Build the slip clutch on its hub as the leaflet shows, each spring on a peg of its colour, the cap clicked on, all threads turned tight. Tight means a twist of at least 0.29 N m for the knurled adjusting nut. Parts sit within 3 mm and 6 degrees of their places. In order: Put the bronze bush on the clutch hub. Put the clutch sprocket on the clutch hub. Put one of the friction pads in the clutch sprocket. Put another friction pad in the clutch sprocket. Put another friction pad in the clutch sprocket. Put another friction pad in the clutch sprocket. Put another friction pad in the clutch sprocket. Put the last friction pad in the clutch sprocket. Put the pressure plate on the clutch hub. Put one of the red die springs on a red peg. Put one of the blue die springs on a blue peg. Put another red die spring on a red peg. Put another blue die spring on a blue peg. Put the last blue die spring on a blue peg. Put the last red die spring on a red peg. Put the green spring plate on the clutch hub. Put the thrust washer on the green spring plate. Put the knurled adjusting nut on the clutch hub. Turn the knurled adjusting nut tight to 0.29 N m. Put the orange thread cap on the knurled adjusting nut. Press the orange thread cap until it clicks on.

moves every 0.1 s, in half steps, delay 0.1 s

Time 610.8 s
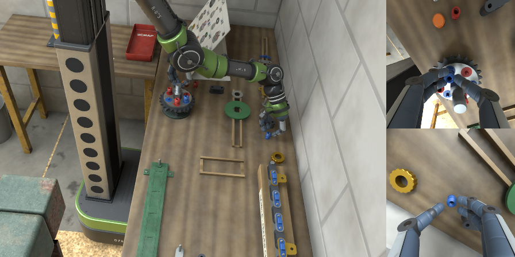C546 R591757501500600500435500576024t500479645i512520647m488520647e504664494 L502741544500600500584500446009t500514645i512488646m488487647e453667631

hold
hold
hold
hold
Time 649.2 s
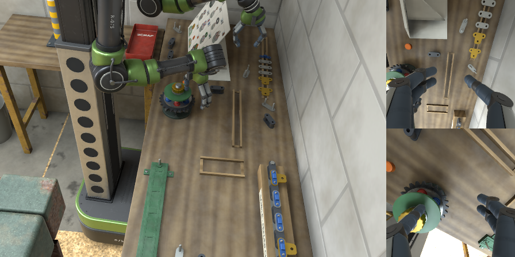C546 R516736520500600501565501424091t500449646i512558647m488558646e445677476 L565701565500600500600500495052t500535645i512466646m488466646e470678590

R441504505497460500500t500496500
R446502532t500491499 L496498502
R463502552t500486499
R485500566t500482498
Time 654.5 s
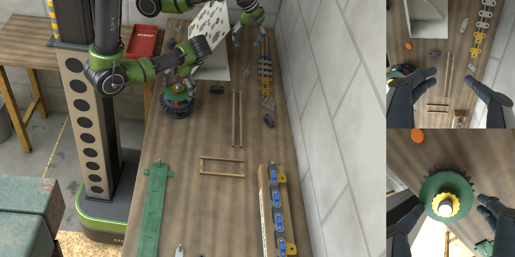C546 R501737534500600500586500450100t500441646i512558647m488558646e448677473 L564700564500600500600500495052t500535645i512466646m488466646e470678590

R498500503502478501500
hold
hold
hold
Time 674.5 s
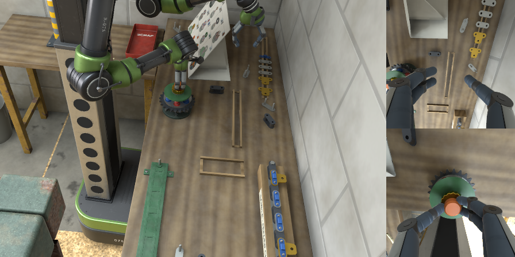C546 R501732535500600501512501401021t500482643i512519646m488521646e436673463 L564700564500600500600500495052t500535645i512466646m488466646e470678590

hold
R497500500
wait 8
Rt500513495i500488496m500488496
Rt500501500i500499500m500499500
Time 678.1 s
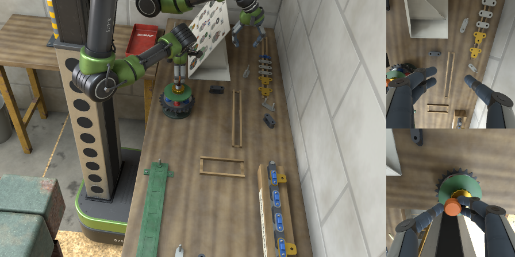C546 R500729540501600499512499401027t500479644i512523646m488524646e440674463 L564700564500600500600500495052t500535645i512466646m488466646e470678590

R497490500i500500502m500500502
R498492499502500501500
Ri500499499
Rt500499500i500501499m500499499
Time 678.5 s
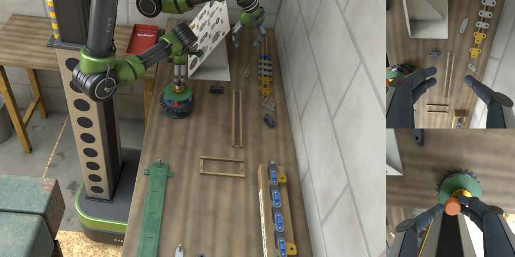C546 R500728540500600499512499401028t500479644i512523647m488525648e440674463 L564700565500600500600500495052t500535645i512466646m488466646e470678590

R497498500
R497498500
hold
hold
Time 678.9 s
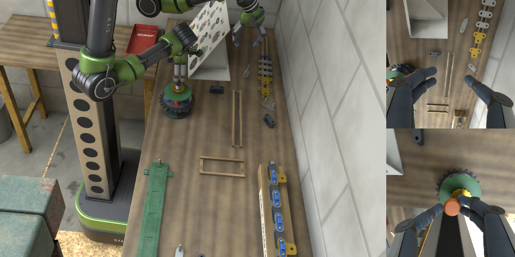C546 R500728540500600500512500401028t500478644i512524646m488524647e440674463 L564700565500600500600500495052t500535645i512466646m488466646e470678590

R497506500
R497510500
R497516500
R498518499
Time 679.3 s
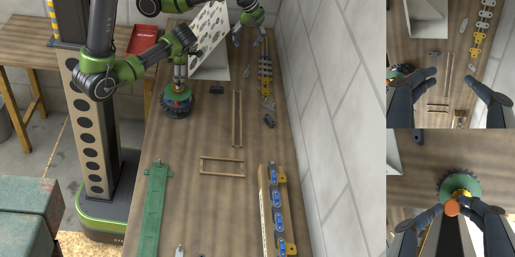C546 R500729541500600500512500401029t500478644i512524646m488524646e440674463 L564700565500600500600500495052t500535645i512466646m488466646e470678590

R498520499
R498524499
R498530499
R498534499
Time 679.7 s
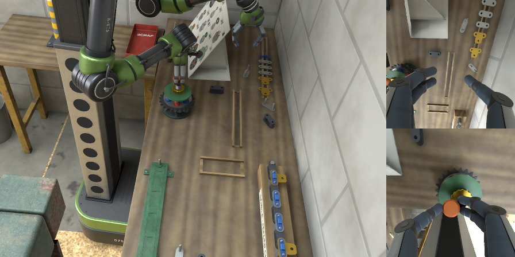C546 R500730540500600499511499401029t500477644i512524645m488524645e440674463 L563700564500600500600500495052t500535645i512466646m488466646e470677590

Rt500501500m500501502
hold
R499532502t500502500i500501503
R499530502m500502504
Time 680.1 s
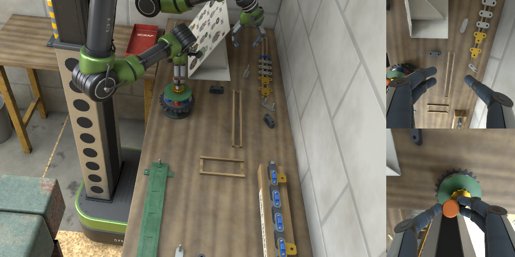C546 R500730540501600498511498401030t500476644i512523644m488523644e441674463 L563700564500600500600500495052t500535645i512466646m488466646e470677590

R499520502i500501504
R497510500t500503499
R498498499i500501504m500502504
R498492499
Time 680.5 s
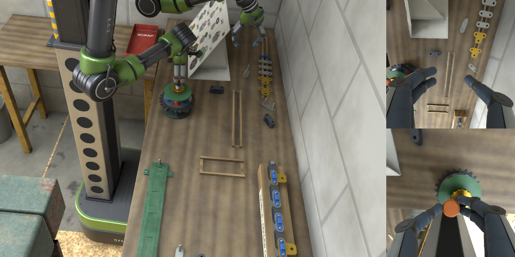C546 R500729540501600498511498401028t500478644i512523647m488523646e441674463 L564700564500600500600500495052t500535645i512466646m488466646e470678590

R498492499
Ri500502501m500502501
Rt500501500i500501499m500500499
Rt500499500i500500498m500499498
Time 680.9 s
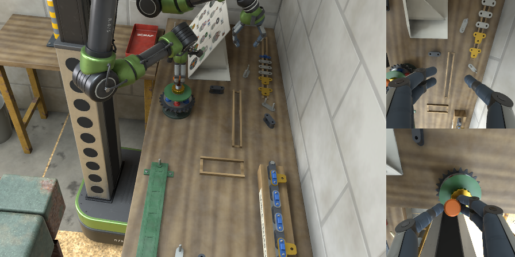C546 R500728540500600499512499401029t500479644i512525648m488525648e440674463 L564700565500600500600500495052t500535645i512466646m488466646e471678590

R497498500i500499498
hold
hold
Rt500498501i500501500
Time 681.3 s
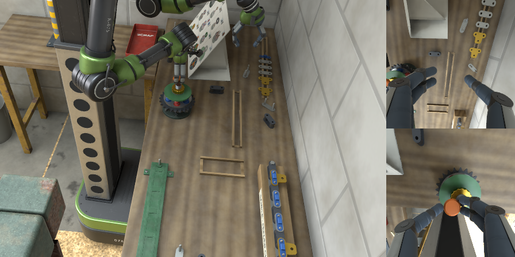C546 R500728540500600500512500401029t500478644i512524646m488524646e440674463 L564700565500600500600500495052t500535645i512466646m488466646e470678590

Rt500497501
Rt500497501m500501500
Rt500498501
R499500502
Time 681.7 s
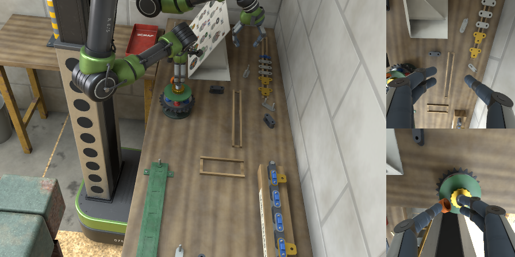C546 R500728540500600500512500401032t500475645i512524646m488525646e440674463 L564700565500600500600500495052t500535645i512466646m488466646e470678590

Rt500499501
hold
R497500500
hold
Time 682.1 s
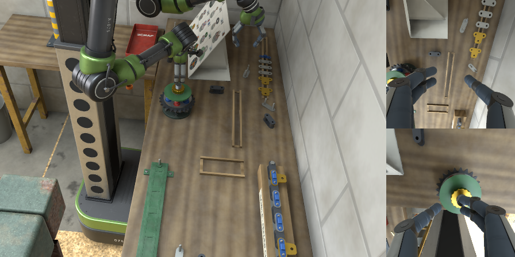C546 R500728541500600500512500401033t500474646i512524646m488525646e440674463 L564700565500600500600500495052t500535645i512466646m488466646e470678590

hold
hold
hold
hold
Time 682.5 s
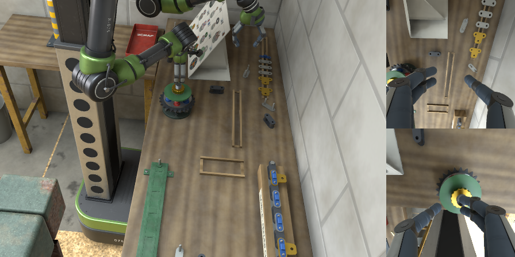C546 R500728541500600500512500401034t500474646i512524646m488525646e440674463 L564700565500600500600500495052t500535645i512466646m488466646e470678590

hold
hold
hold
hold
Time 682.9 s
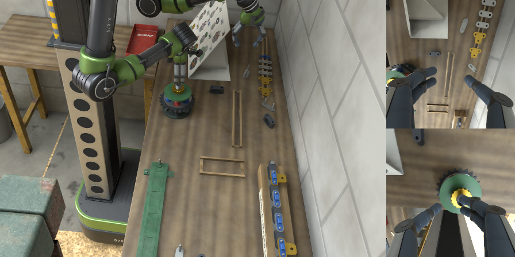C546 R500728541500600500512500401034t500474646i512524646m488525646e440674463 L564700565500600500600500495052t500535645i512466646m488466646e470678590

hold
hold
hold
hold
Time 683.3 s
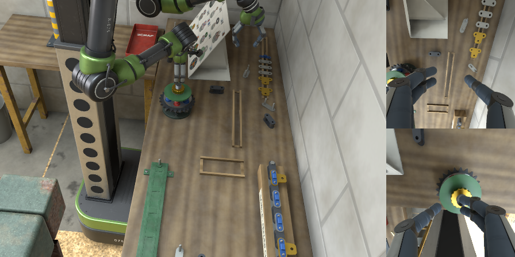C546 R500728541500600500512500401034t500474646i512524646m488525646e440674463 L564700565500600500600500495052t500535645i512466646m488466646e470678590

hold
hold
hold
hold
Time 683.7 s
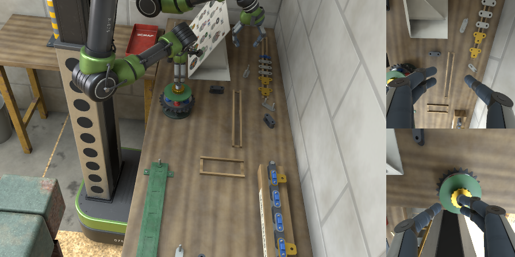C546 R500728541500600500512500401034t500474646i512524646m488525646e440674463 L564700565500600500600500495052t500535645i512466646m488466646e470678590

hold
hold
hold
hold
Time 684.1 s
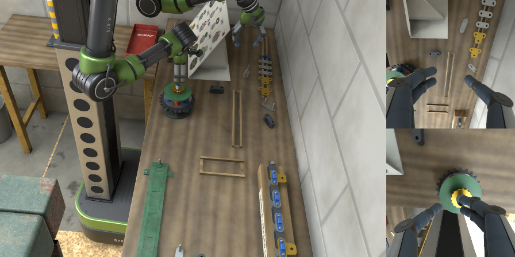C546 R500728541500600500512500401034t500474646i512524646m488525646e440674463 L564700565500600500600500495052t500535645i512466646m488466646e470678590

hold
hold
hold
hold
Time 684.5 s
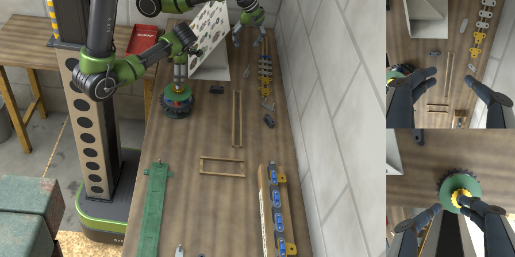C546 R500728541500600500512500401034t500474646i512524646m488525646e440674463 L564700565500600500600500495052t500535645i512466646m488466646e470678590

hold
hold
hold
hold
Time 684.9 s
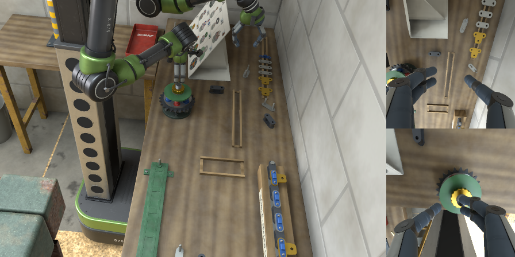C546 R500728541500600500512500401034t500474646i512524646m488525646e440674463 L564700565500600500600500495052t500535645i512466646m488466646e470678590

hold
hold
hold
hold
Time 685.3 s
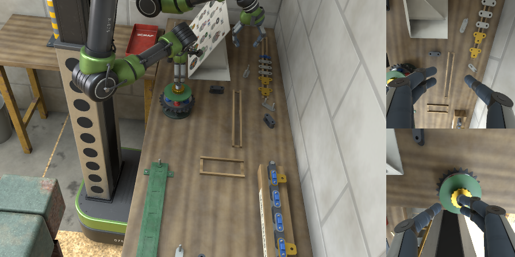C546 R500728541500600500512500401034t500474646i512524646m488525646e440674463 L564700565500600500600500495052t500535645i512466646m488466646e470678590

hold
hold
hold
hold
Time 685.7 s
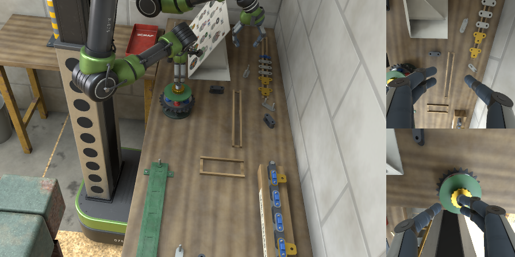C546 R500728541500600500512500401034t500474646i512524646m488525646e440674463 L564700565500600500600500495052t500535645i512466646m488466646e470678590

hold
hold
hold
hold
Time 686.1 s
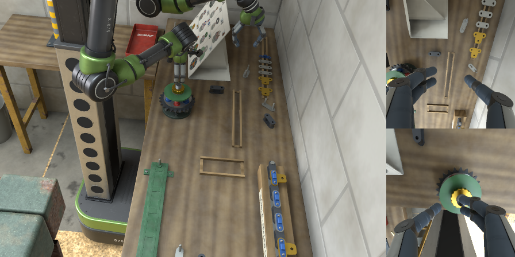C546 R500728541500600500512500401034t500474646i512524646m488525646e440674463 L564700565500600500600500495052t500535645i512466646m488466646e470678590

hold
hold
hold
hold
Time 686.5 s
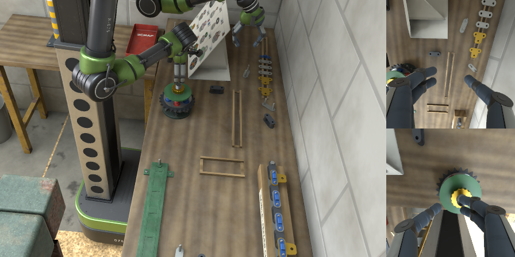C546 R500728541500600500512500401034t500474646i512524646m488525646e440674463 L564700565500600500600500495052t500535645i512466646m488466646e470678590

hold
hold
hold
hold
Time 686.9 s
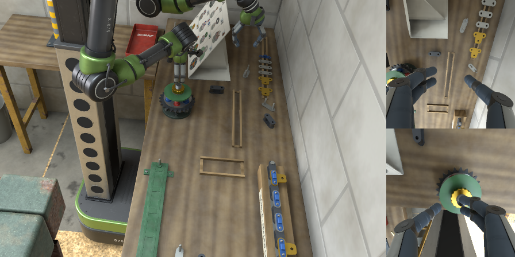C546 R500728541500600500512500401034t500474646i512524646m488525646e440674463 L564700565500600500600500495052t500535645i512466646m488466646e470678590

hold
hold
hold
hold
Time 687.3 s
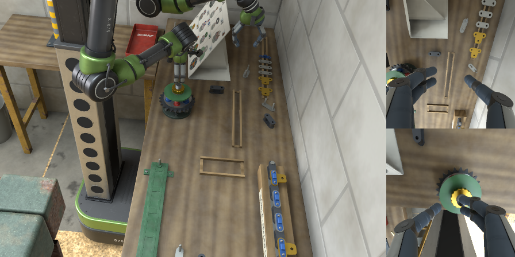C546 R500728541500600500512500401034t500474646i512524646m488525646e440674463 L564700565500600500600500495052t500535645i512466646m488466646e470678590

hold
hold
hold
hold
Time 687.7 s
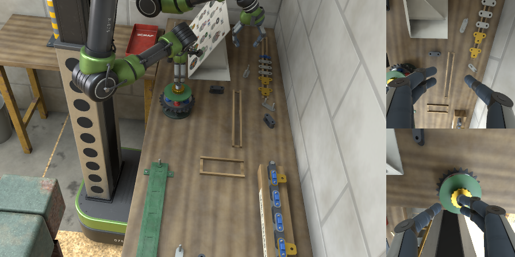C546 R500728541500600500512500401034t500474646i512524646m488525646e440674463 L564700565500600500600500495052t500535645i512466646m488466646e470678590

hold
hold
hold
R497478500t500494500i500506500m500506500
R496456495
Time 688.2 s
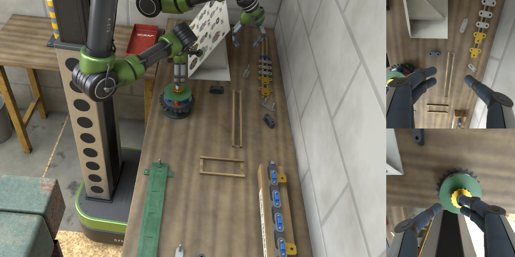C546 R500728541500600500512500401034t500474646i512524646m488525646e440674463 L564700565500600500600500495052t500535645i512466646m488466646e470678590

R492436471
R485434441
R477450405
R470470377
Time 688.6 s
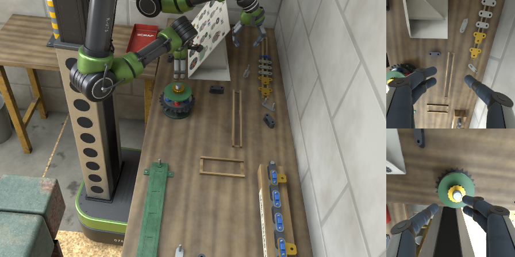C546 R499719535500600500512500401045t500468646i512530646m488531647e434672461 L564701565500600500600500495052t500535645i512466646m488466646e470678590

R466486362
R464492358
R465494363
R468494373
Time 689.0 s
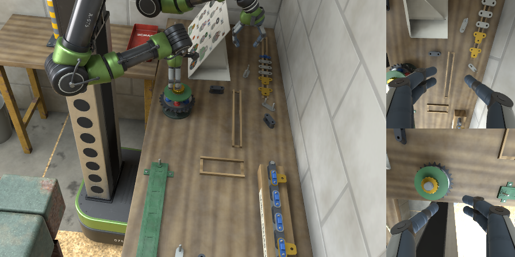C546 R494716513500600500512500401045t500468646i512530646m488531647e413665466 L564700564500600500600500495052t500535645i512466646m488466646e470678590

R473496397
R479498422
R488500453
R494500475
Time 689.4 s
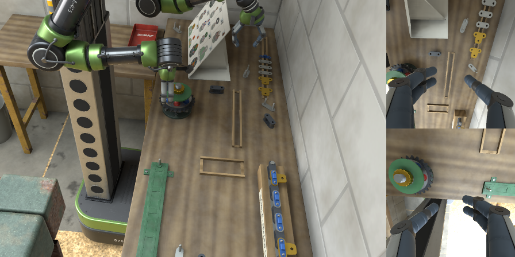C546 R490715497500600500512500401045t500468646i512530646m488531647e405661485 L564700565500600500600500495052t500535645i512466646m488466646e470678590

hold
R499500494500500500500
hold
hold
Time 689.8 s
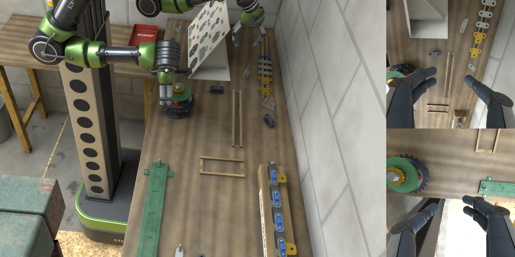C546 R489715495500600500512500401045t500468646i512530646m488531647e406661486 L564700564500600500600500495052t500535645i512466646m488466646e470678590

R499500502
hold
hold
hold
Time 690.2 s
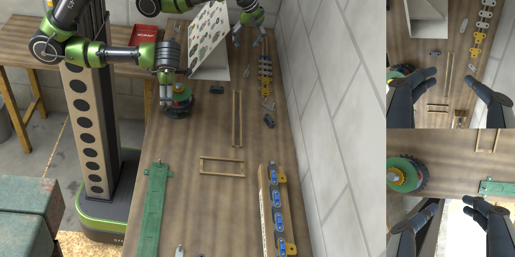C546 R489715495500600500512500401045t500468646i512530646m488531647e406661486 L564700565500600500600500495052t500535645i512466646m488466646e470678590

R517502510500506500500
R537506521500514500500
R568510536500526500500
R591514549500536500500
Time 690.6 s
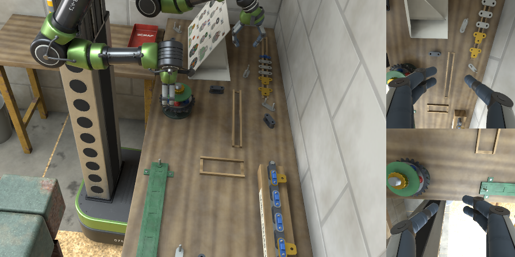C546 R494716497500600500505500400045t500468646i512530646m488531647e409664482 L564700565500600500600500495052t500535645i512466646m488466646e470678590

R610516560500542500500
R621516566501546498500
R625516570501548498500
R625518570501548498500
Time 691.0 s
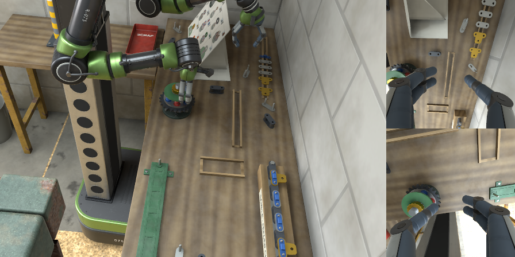C546 R513719507499600500481499402045t500468646i512530646m488531647e425671475 L564700564500600500600500495052t500535645i512466646m488466646e470678590

R619518568501546498500
R610516563501542498500
R590512550501536498500
R567508538500526497500
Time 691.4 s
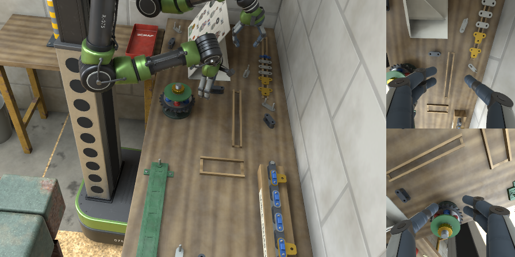C546 R532722517499600500458500409045t500468646i512530646m488531647e443676476 L564700565500600500600500495052t500535645i512466646m488466646e470678590

R539504522500516497500
hold
hold
hold
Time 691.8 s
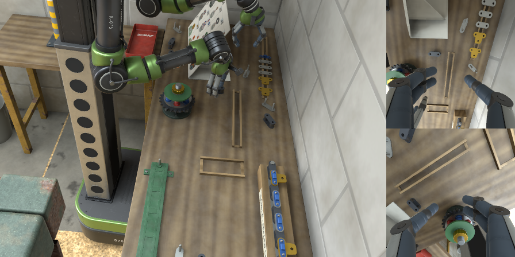C546 R537723520500600500452500413045t500468646i512530646m488531647e447677477 L564700565500600500600500495052t500535645i512466646m488466646e470678590

hold
hold
hold
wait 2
B497498500
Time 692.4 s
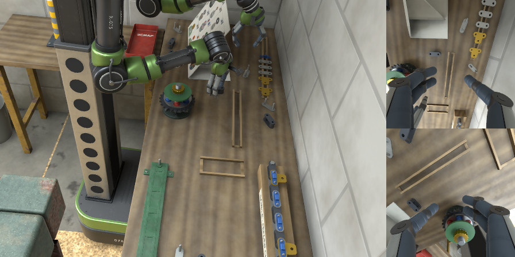C546 R537723520500600500452500413045t500468646i512530646m488531647e447677477 L564700565500600500600500495052t500535645i512466646m488466646e470678590

B491494500
B483489500
B476484500
B469479500
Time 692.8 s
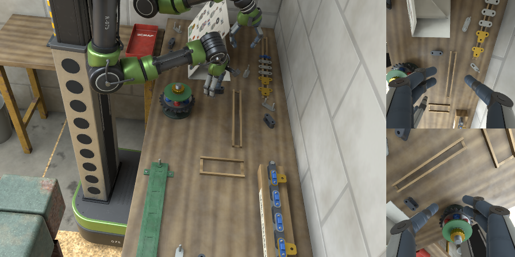C546 R531723517500600499452499413045t500468646i512530646m488531647e440677473 L558701562500600500600500495052t500535645i512466646m488466646e463678587

B463475500
B458472500
B454469500
B450466501
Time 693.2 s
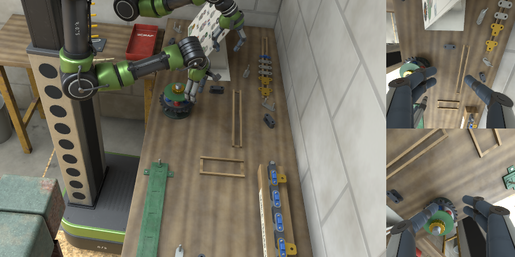C546 R512723507500600500452500412045t500468646i512530646m488531647e422677464 L539700552500600500600500495052t500535645i512466646m488466646e445678578

B445463500
B443460500
B441460500
B440459500
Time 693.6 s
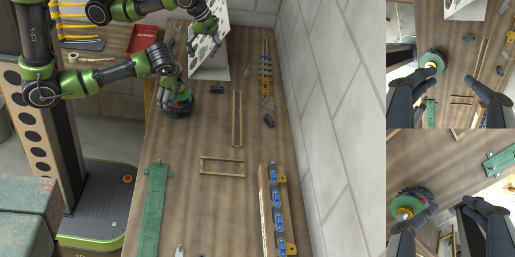C546 R487723494500600500452500412045t500468646i512530646m488531647e397677451 L514701538500600500600500495052t500535645i512466646m488466646e420678564

B438459501
B439460501
B440462501
B442463500
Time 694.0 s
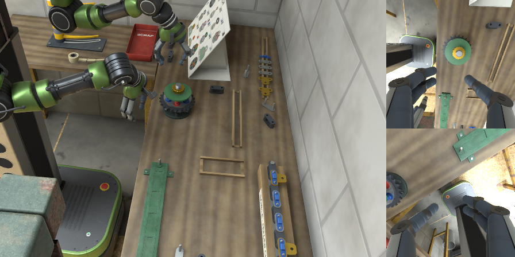C546 R459723480500600500452500412045t500468646i512530646m488531647e370677436 L486700525500600500600500495052t500535645i512466646m488466646e393678550

B445464500
B449465500
R501500498 B454468500
B458472500
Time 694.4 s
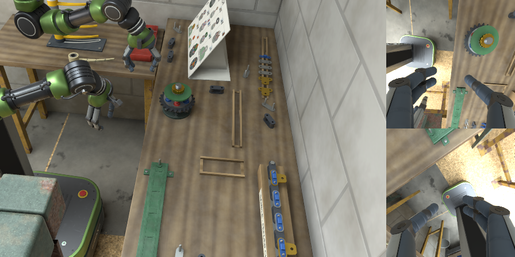C546 R436723468500600500452500412045t500468646i512530646m488531647e346677424 L463700512500600500600500495052t500535645i512466646m488466646e370678538

B463476500
B469480500
B476484500
B483489500
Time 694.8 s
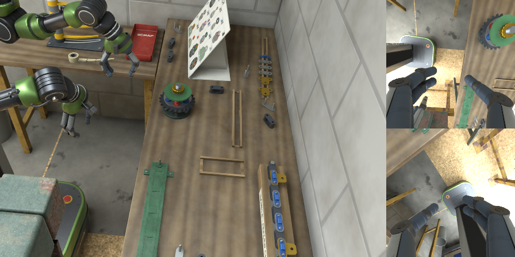C546 R421723460501600500452500412045t500468646i512530646m488531647e332677417 L448700505501600500600499495052t500535645i512466646m488466646e355678531

B490493501
hold
hold
hold
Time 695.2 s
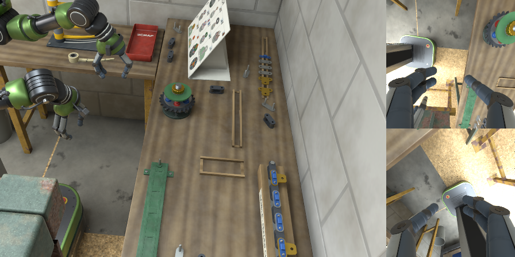C546 R419723459500600500452500412045t500468646i512530646m488531647e330677416 L446700504500600500600500495052t500535645i512466646m488466646e352678529

hold
hold
hold
hold
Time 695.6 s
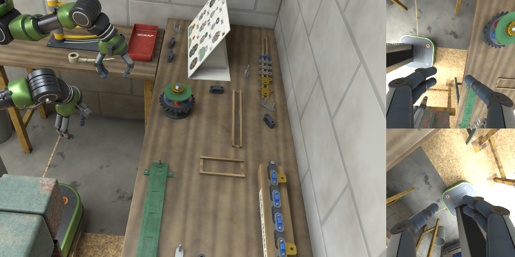C546 R419723459500600500452500412045t500468646i512530646m488531647e330677416 L446700504500600500600500495052t500535645i512466646m488466646e352678529

hold
hold
hold
hold
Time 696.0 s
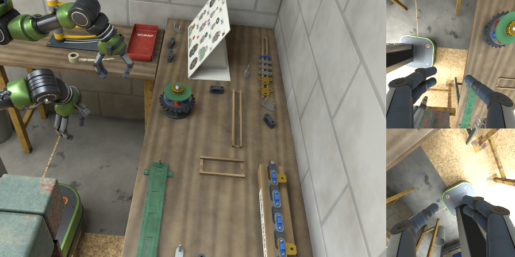C546 R419723459500600500452500412045t500468646i512530646m488531647e330677416 L446700504500600500600500495052t500535645i512466646m488466646e353678529

hold
L487498523500490500500
L477498550500478500500
L463500588500462500500
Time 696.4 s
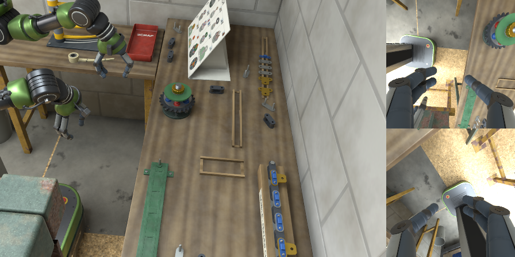C546 R419723459500600500452500412045t500468646i512530646m488531647e329677416 L445700507500600500600500500052t500535645i512466646m488466646e351678530

L451500616500450500500
L443500638500440500500
L437498646500436500500
L437498646500436500500
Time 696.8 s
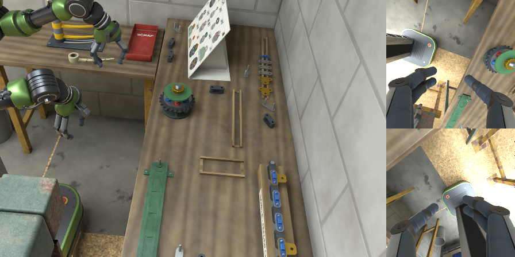C546 R419723459500600500452500412045t500468646i512530646m488531647e330677416 L437700527500600499596500529052t500535645i512466646m488466646e340677531

L440498638502440501500
L451500616503450500500
L462500589503462500500
L476500555503476500500
